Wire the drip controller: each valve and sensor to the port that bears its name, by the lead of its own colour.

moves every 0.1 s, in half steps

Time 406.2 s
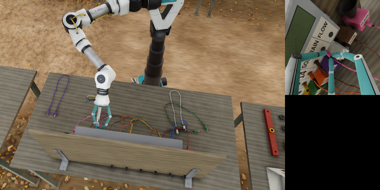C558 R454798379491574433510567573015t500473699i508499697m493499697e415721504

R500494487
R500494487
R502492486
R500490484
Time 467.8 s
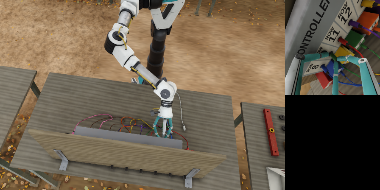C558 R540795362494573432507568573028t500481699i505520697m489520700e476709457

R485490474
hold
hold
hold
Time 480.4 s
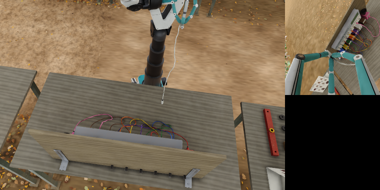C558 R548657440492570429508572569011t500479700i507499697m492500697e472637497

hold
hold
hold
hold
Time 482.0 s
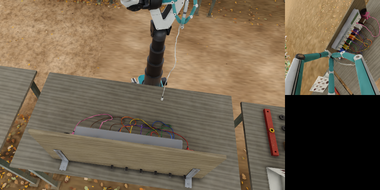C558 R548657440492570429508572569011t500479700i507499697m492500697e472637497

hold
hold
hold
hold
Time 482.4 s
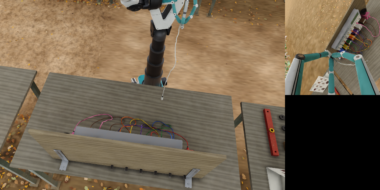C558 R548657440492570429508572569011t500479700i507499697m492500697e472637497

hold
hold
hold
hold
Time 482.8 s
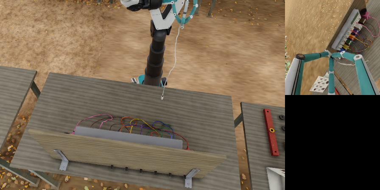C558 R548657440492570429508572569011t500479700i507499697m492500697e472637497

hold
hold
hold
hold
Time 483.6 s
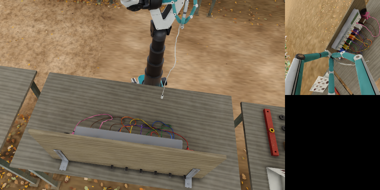C558 R548657440492570429508572569011t500479700i507499697m492500697e472637497

hold
hold
hold
hold
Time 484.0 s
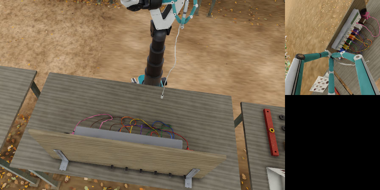C558 R548657440492570429508572569011t500479700i507499697m492500697e472637497

hold
hold
hold
hold
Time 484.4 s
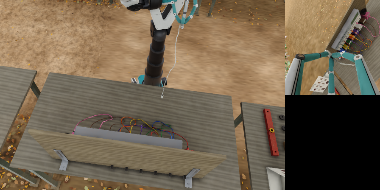C558 R548657440492570429508572569011t500479700i507499697m492500697e472637497

R492504499502500499500
R478512495503502500500
R463520486504502499500
R452524482504504499500
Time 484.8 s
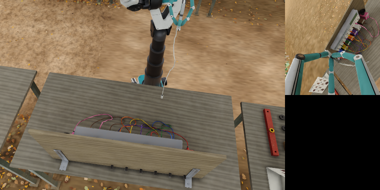C558 R544660438491571430509571570011t500479700i507499697m492500697e469639496

R444530478504504499500
R437534476507504499500
R430542473510504500500e438540493
R426552471512506498500e437544494
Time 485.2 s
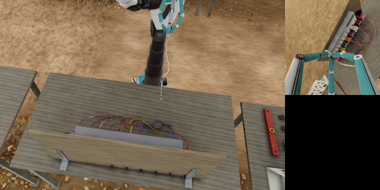C558 R532666433490574433511567573011t500479700i507499697m492500697e460644495

R429564475512508498500
R438576480513508500500
R454588490514508499500
R470598501514508499500
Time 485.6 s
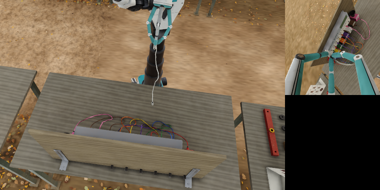C558 R522680430488579440516561577011t500479700i507499697m492500697e451652493

R484604512516510498500
R493604521515510496500e472540487
R500602528515510496500e474536487
R502602534515508496500e477536487
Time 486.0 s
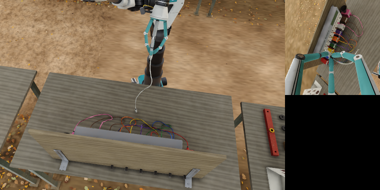C558 R520699434486584447521555581011t500479700i507499697m492500697e447659490

R504602538515508496500e480536485
R507602538513506497500
R507602538513508497500
R507602538513506497500
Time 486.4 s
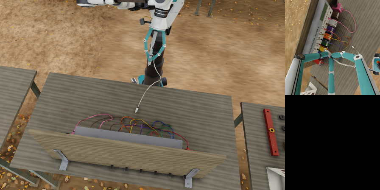C558 R520717440486588454526548584011t500479700i507499697m492500697e445664487

R505600539510506497500
R505602539509504498500e483536488
R499608534e480538491
R491614530e474546493
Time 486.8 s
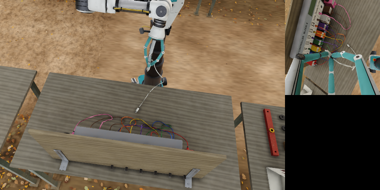C558 R521735446486590459528544585011t500479700i507499697m492500697e444669484

R480622526500500500500e467556493
R469628522497498500500e459562499
R457630516496496501500e452566507
R446626512494496502500
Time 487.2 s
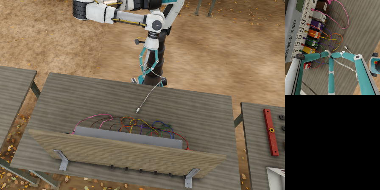C558 R515757448486589457527545585011t500479700i507499697m492500697e439678483

R434620507491494502500
R423614500490494503500
R414606494490492503500
R406600490488492504500e409586582
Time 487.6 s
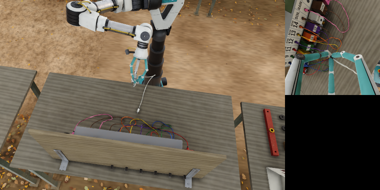C558 R501777447486586452523550583011t500479700i507499697m492500697e428692489

R403596487487492503500e409586600
R400596487487492503500e413596615
R402594486487492503500
R399594485485492504500
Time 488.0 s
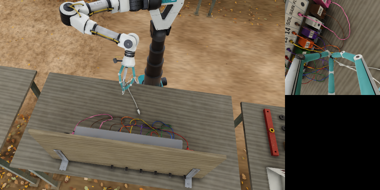C558 R484793444488582445519557580011t500479700i507499697m492500697e413707506

R399594485485492504500
R399594485485492504500e455556620
R401594481487494503500e470534600
R402594473487494503500e481518573
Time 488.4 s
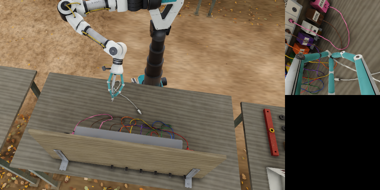C558 R467809440489577438514563576011t500479700i507499697m492500697e406717525

R408594458487494503500e489506537
R418590442490492503500e500500497
R437578420490494503500e512498454
R458566398491494502500e526498420
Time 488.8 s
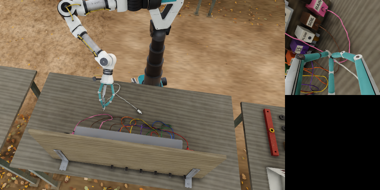C558 R453824429490573432510568572011t500479700i507499697m492500697e405717526

R480550381493496501500e534504404
R495538374494496499500e541512401
R508522379496498501500e544516407
R514510389e544510414
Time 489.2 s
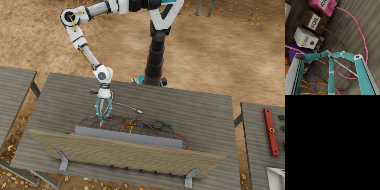C558 R452831408491571430508570571011t500479700i507499697m492500697e411719510

R518502404e541508427
R518498420e537500437
R517496438
R512496454
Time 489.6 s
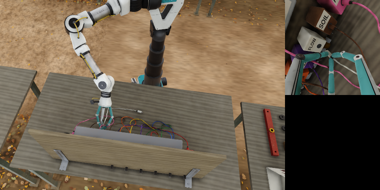C558 R454831394491571430508571570011t500479700i507499697m492500697e418719498

R509494473
hold
hold
hold
hold
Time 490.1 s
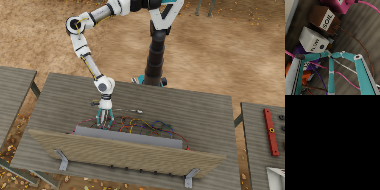C558 R455831391491571430508571570011t500479700i507499697m492500697e420719495

R502498496
R501498489497500500500
R500498484
R499498483
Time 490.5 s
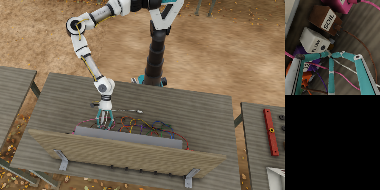C558 R455831389491570429509571570011t500479700i507499697m492500697e421720494

R499498483
R499498483
R500496484
R500494484
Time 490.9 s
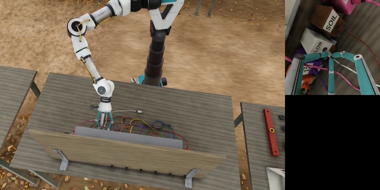C558 R455831385491570429509571570011t500479700i507499697m492500697e422720492

R499492483
R499490483
R498488478
R499488473
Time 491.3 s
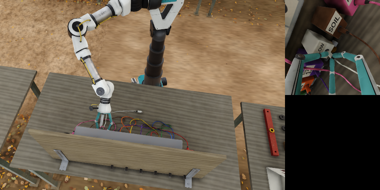C558 R454830383491570430509571570012t500479700i508503697m493504697e423720491

R499488470
R501486469
R500484467t500501500i481491493m518490493
R499486470m518489492e512494486
